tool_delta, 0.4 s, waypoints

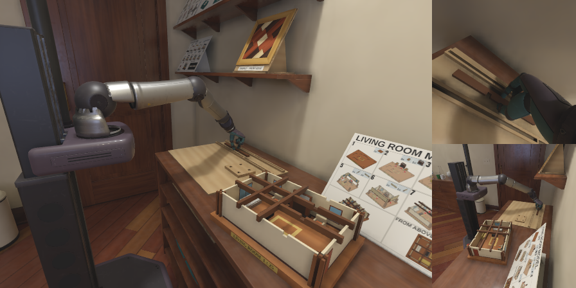R 133 435 1218, 0 100 0, 88 0 47, 5, tips 15 33 124, 15 61 125, 7 44 66, -9 40 58, -21 40 53. Base. Camera 460, 1 32 95, 100 -2 0

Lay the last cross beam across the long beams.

R493494473500500500495t501509498i502490497m500500497r499502498l500501499 B500500500
